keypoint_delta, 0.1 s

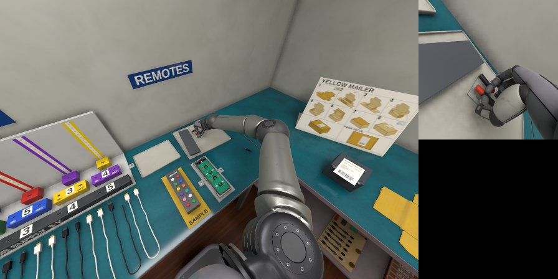R -65 578 596, -9 99 12, -61 -15 78, 1, tips 15 28 90, 16 47 91, 6 37 57, -8 34 51. Base. Head -36 47. Camera 591, 0 73 68, 100 0 0

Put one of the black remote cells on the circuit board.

R501471497497499503502500496t500505499i501496498m500500498r500500499 B500500500
